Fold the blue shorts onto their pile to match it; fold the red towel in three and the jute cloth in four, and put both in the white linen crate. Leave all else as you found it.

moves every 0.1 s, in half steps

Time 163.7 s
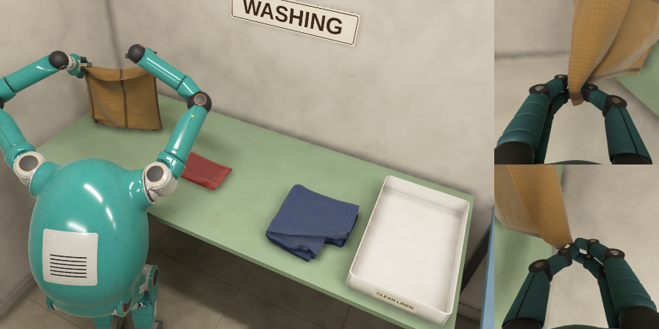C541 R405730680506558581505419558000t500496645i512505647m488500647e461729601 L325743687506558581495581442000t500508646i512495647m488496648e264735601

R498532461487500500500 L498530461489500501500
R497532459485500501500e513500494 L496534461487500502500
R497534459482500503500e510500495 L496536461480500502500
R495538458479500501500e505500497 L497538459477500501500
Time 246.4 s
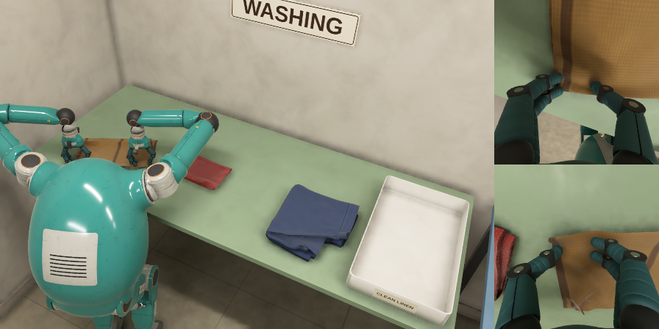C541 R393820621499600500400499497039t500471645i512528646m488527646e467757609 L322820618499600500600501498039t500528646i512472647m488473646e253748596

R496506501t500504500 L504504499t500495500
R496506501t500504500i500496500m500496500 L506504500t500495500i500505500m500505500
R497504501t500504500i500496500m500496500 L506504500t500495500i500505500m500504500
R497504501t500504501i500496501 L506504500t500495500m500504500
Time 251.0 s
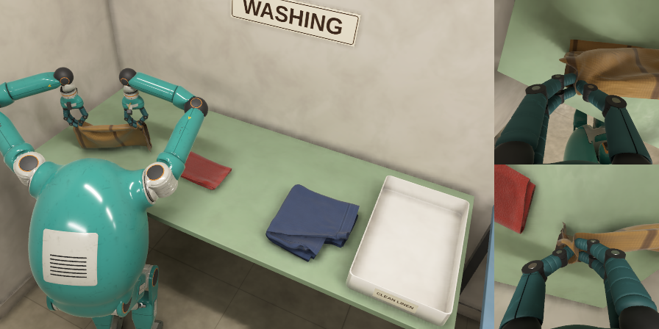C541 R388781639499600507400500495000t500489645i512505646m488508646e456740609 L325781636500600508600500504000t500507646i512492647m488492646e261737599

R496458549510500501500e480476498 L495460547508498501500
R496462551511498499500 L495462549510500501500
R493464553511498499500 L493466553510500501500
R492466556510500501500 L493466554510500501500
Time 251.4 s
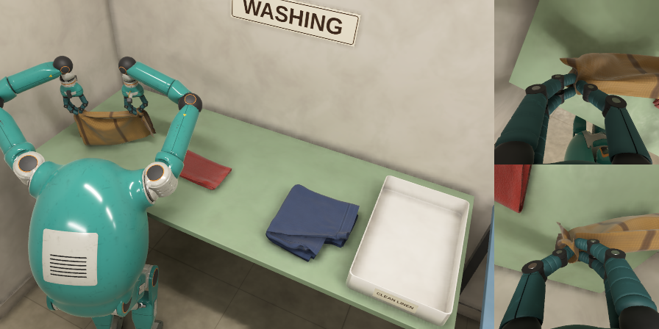C541 R387771652499599515400500494000t500489645i512505646m488508646e450735609 L324771648499599515600500505000t500507646i512492647m488492646e265734601

R492466556510500501500 L492468556510498501500
R491470558511500499500 L492470556510498501500
R491474560511500499500 L489472558511500499500
R490476564510500501500 L488476561511500499500
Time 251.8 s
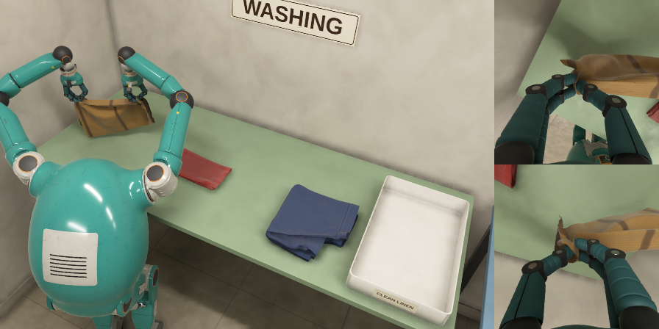C541 R385764665499598522400500495000t500489645i512505646m488508646e442734610 L322764661499598522600500506000t500507646i512492647m488492646e269733604

R487478565510498501500 L487482565510500501500
R486484567511498499500 L489486566510500501500
R486490569513500500500 L488490568510498501500e525496513
R488492555510500501500 L490494556510498501500
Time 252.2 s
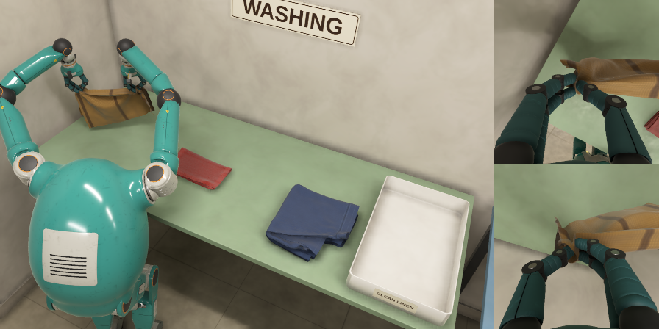C541 R382761680498596528400500494000t500489645i512505646m488508646e429733611 L319761676498596528600500507000t500507646i512492647m488492646e275732607

R495496528 L493496527
hold
hold
R500500500
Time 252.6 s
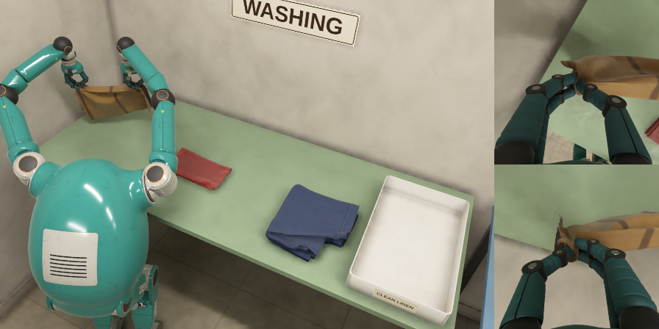C541 R382760683498595530400500494000t500489645i512505646m488508646e425734611 L318760679498595531600500507000t500507646i512492647m488492646e276732608

hold
L500500500
hold
hold
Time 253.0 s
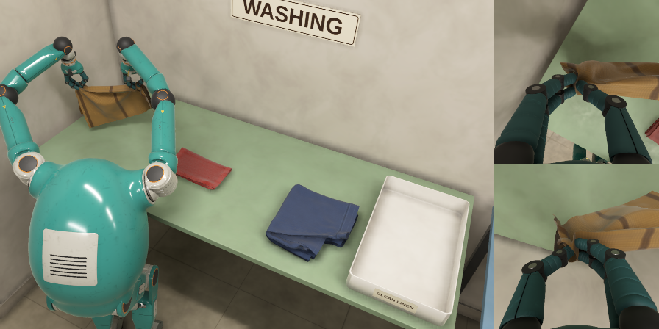C541 R382760683498595531400500494000t500489645i512505646m488508646e425734611 L318760679498595531600500507000t500507646i512492647m488492646e276732608

hold
hold
hold
hold
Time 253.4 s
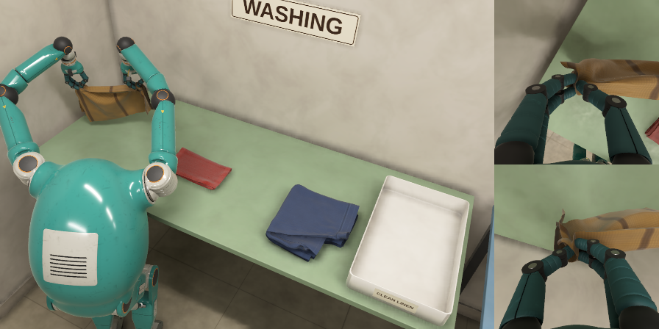C541 R382760683498595531400500494000t500489645i512505646m488508646e425734611 L318760679498595531600500507000t500507646i512492647m488492646e276732608

hold
hold
hold
hold
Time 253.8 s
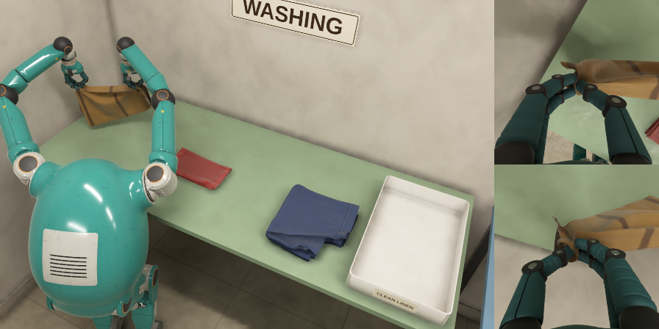C541 R382760683498595531400500494000t500489645i512505646m488508646e425734611 L318760679498595531600500507000t500507646i512492647m488492646e276732608

hold
hold
hold
hold
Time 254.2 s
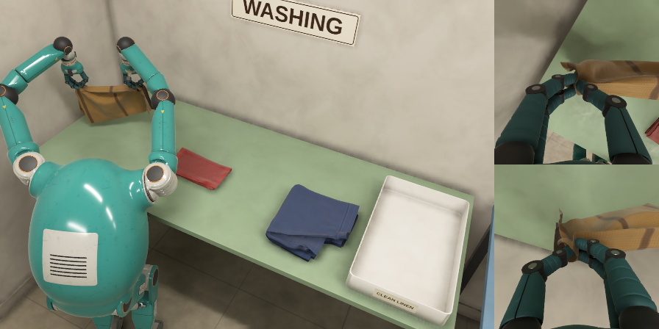C541 R382760683498595531400500494000t500489645i512505646m488508646e425734611 L318760679498595531600500507000t500507646i512492647m488492646e276732608

hold
hold
hold
hold
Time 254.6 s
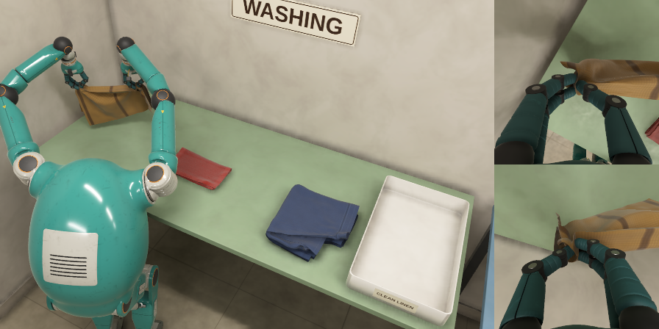C541 R382760683498595531400500494000t500489645i512505646m488508646e425734611 L318760679498595531600500507000t500507646i512492647m488492646e276732608

hold
hold
hold
hold
